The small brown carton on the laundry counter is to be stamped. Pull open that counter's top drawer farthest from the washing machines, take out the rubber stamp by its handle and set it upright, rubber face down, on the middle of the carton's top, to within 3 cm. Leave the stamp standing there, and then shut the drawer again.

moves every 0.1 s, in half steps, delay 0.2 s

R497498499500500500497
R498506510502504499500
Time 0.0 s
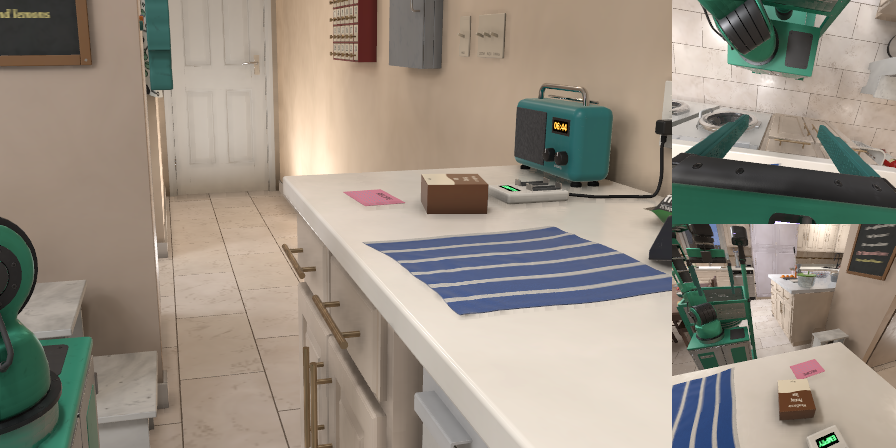C514 R447514480500600500478500598128e374448404

R501518524507508496491
R504530540510514493500
R506540557515520490484
R510550569520524490500
R510556573521526489493
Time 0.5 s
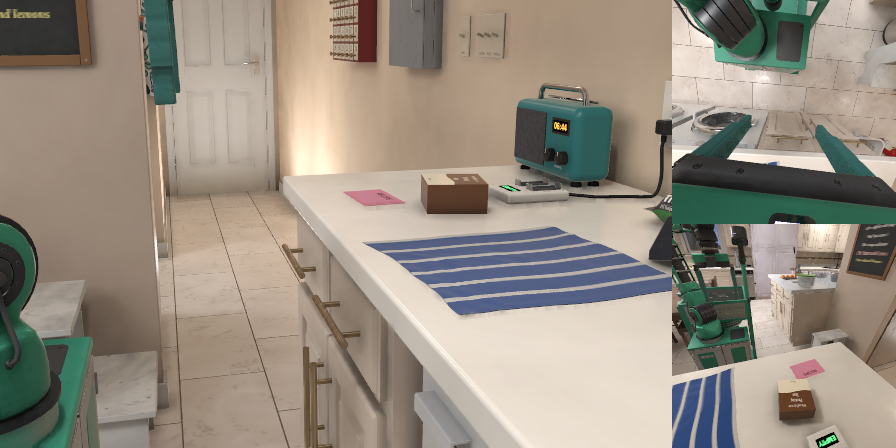C514 R448521489505600507488494599112e380448401

R510558578521528487500
R509556576521528487493
R512556577522528487500
R513556579522528487493
R511554575522526487500
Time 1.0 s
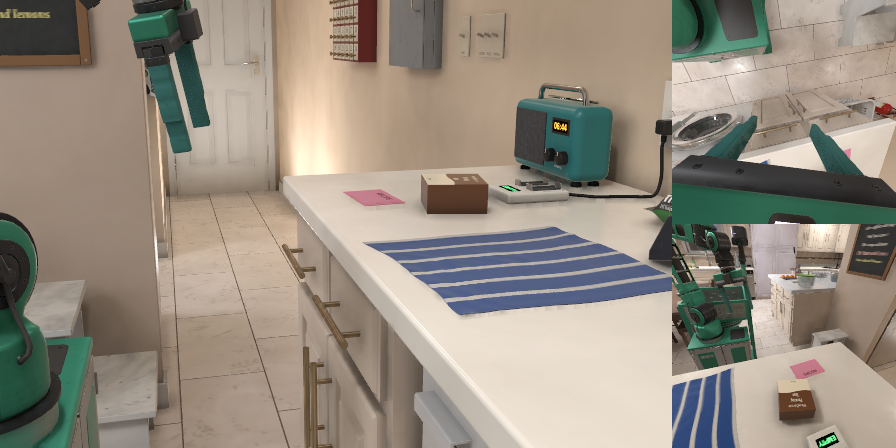C514 R452537509519596521513476596098e387446406

R512558577522528487493
R512556577522528487500
R511556575521526487493
R511556575522526487500
R513556574522528487493
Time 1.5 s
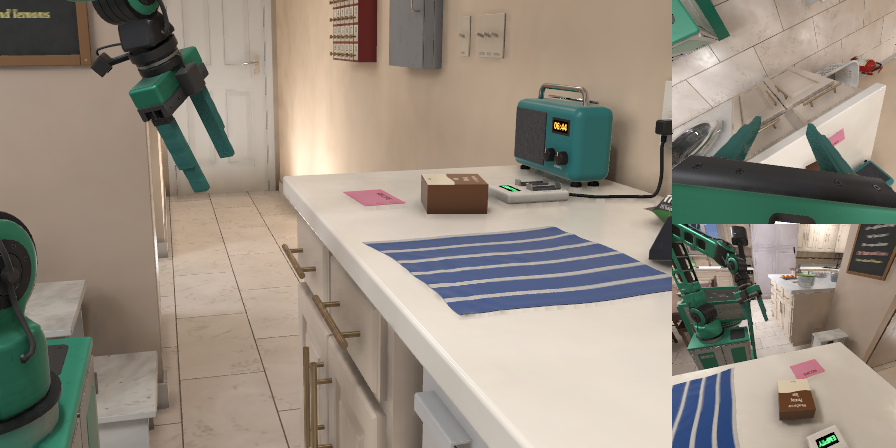C514 R455553530537588532533456584077e393443423

R512556577521528487500
R512556572521526487493
R513556574522528487500
R513556574522528487493
R512554572521528487500e520546656
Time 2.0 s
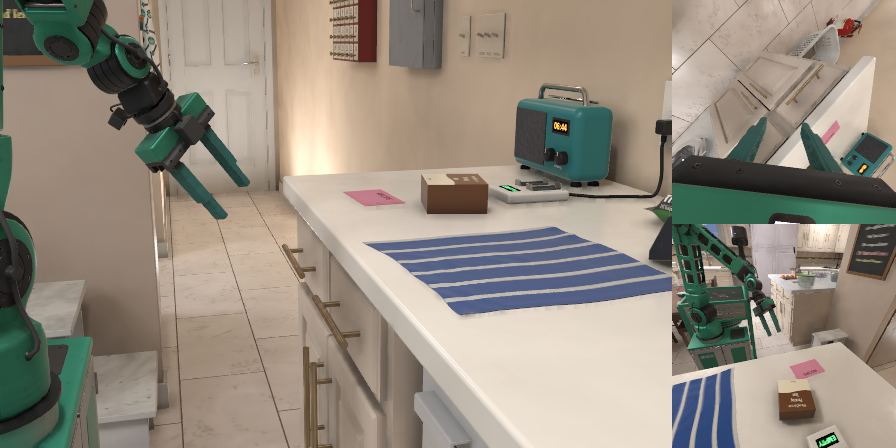C514 R459568550555576536546437563063e402444454

R513554570521528487492
R511556571521526487500
R512558572520528486494
R513554570520528486500
R511554566521526487495
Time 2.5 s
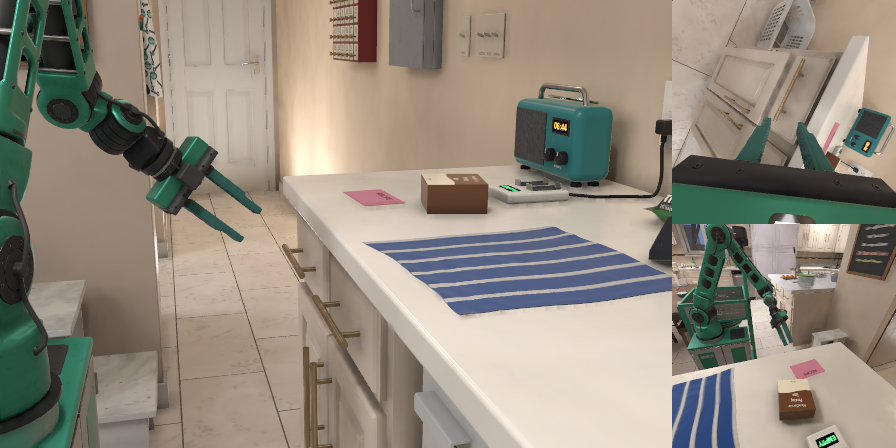C514 R463583570571563532552423536042e402459492

R510548560519524488500
R507540550515520490500
R506528535512514492500
R503518523508510494500
R499508512
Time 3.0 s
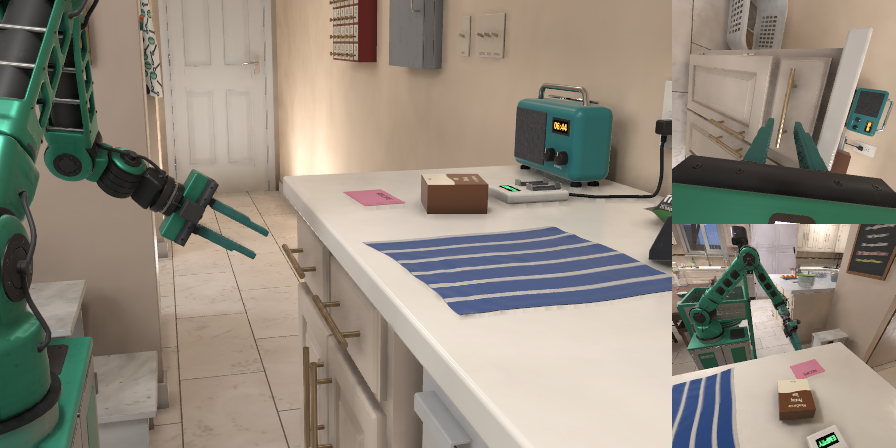C514 R466596584582552525550414514037e397480517

R498502505
hold
hold
hold
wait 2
R496498500
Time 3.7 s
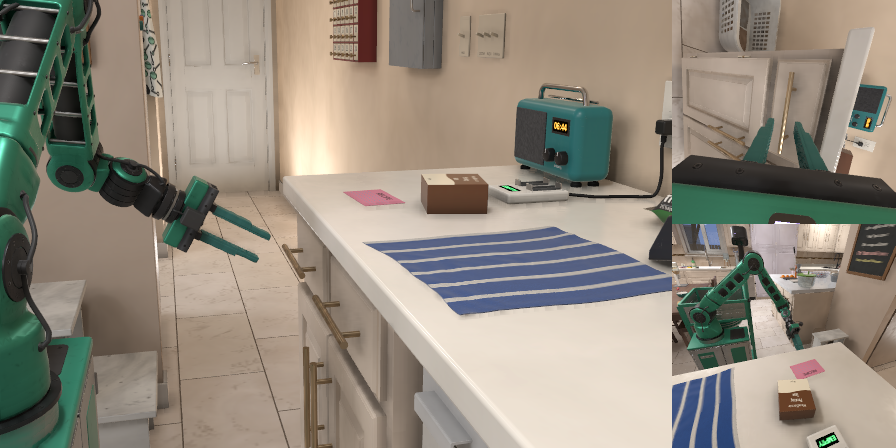C514 R466597586583550524549414511037e396482519

hold
hold
R500498500502500499497
R511504504502500499497
R524512508
R538520513
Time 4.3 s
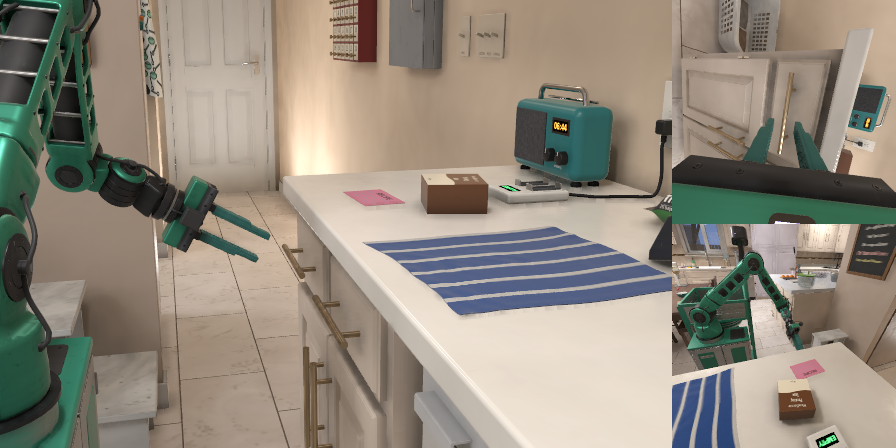C514 R467597586583550524549413511037e397483520

R546526515500500500500
R549526513
R544524512
R534520510
R521512507
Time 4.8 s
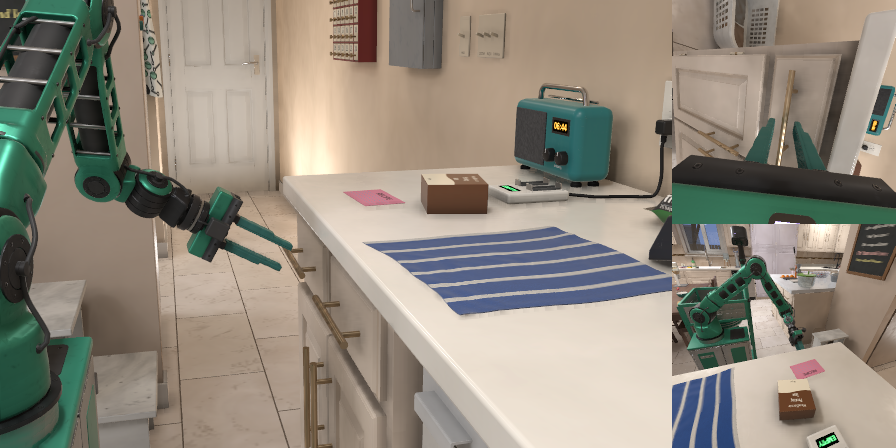C514 R479604590583550524549413511034e403489524

R511506504
hold
hold
R497498499500500500466
hold
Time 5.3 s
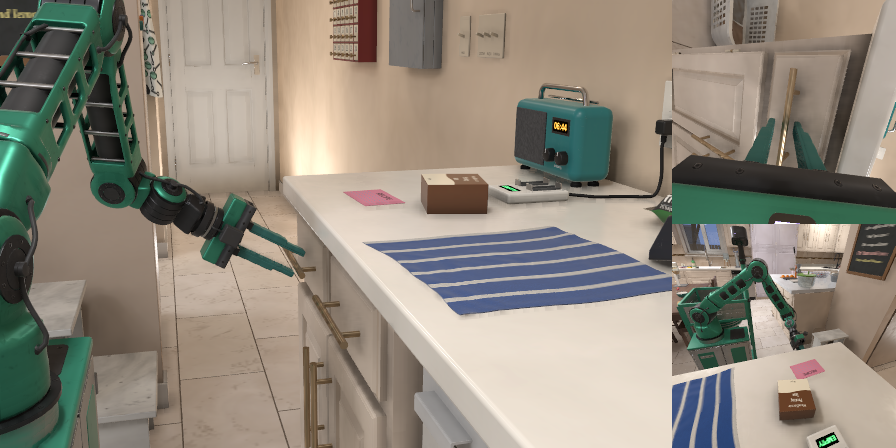C514 R482606591583550524549413511034e405491525

hold
hold
hold
R497500499
hold
hold
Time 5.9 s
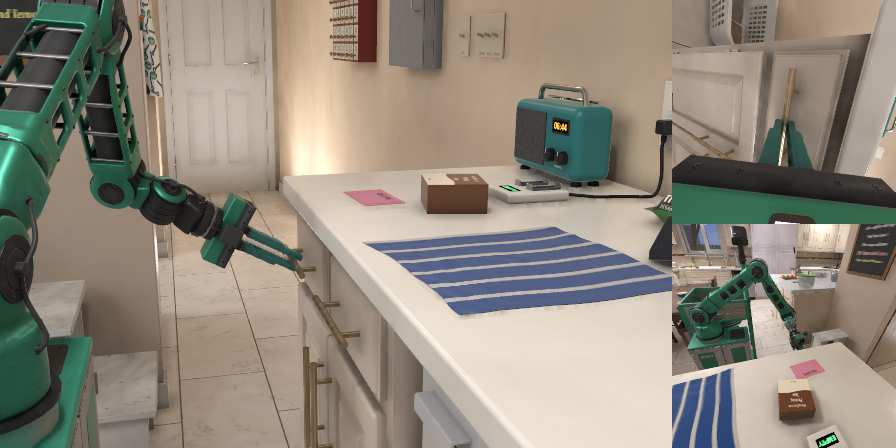C514 R482606591584549524548413511012e405491526

R479500495
R460500491
R435500486
R422500483
R407500479
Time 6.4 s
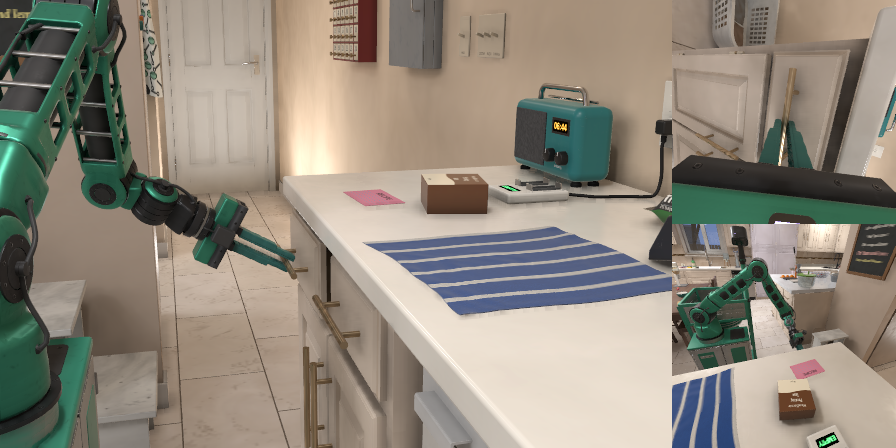C514 R476606589584549524548413511012e401490525

R397498478e453500501
R394498477
R392498476
R393498478
R394498477
